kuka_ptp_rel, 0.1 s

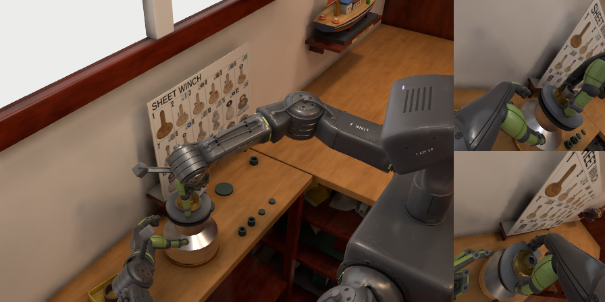R joints 100 -5 -97 68 70 -108 120, 536 27 172, -1 -2 -100, 62 -79 1, 80, tips 15 -1 125, 23 95 126, 6 95 125, -10 40 66, -22 39 59. L joints 55 50 -67 92 116 -24 23, 545 94 107, -11 -90 -42, -99 12 2, 88, tips 15 4 124, 24 -98 125, 6 -99 125, -10 -40 66, -22 -39 59. Torso joints 372. Base. Camera -53 669 979, 47 -64 -61, -81 -59 0

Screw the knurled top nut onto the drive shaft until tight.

R: PTP_REL {A1 0.09, A2 -0.02, A3 0.06, A4 -0.20, A5 0.00, A6 -0.02, A7 -0.23}
L: GRIP(88.1)
